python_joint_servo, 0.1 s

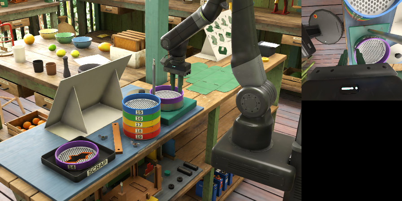R joints 1 23 106 0 50 93, 428 -76 174, 0 -1 -100, 100 -7 0, 25. Torso joints 528. Camera -261 1218 796, 49 -77 -42, -84 -54 0
arm.servo_j([0.026, 0.400, 1.857, -0.008, 0.881, 1.617])
arm.gripper.move(0.025)
torso.move(0.528)

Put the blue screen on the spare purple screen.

arm.servo_j([-0.107, 0.342, 1.856, -0.003, 0.941, 1.747])
